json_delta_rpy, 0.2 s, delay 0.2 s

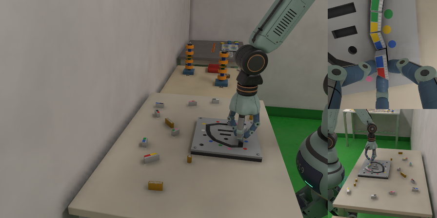R 280 -18 58, -3 -5 -100, -53 84 -3, 13, tips 0 -16 146, 13 7 146, -11 6 145. Base. Camera 574 731 484, -5 -91 -40, -100 5 0

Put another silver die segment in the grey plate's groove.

{"arm": {"position": {"x": -1.2, "y": 2.2, "z": -2.2}, "grip": 0.00}}
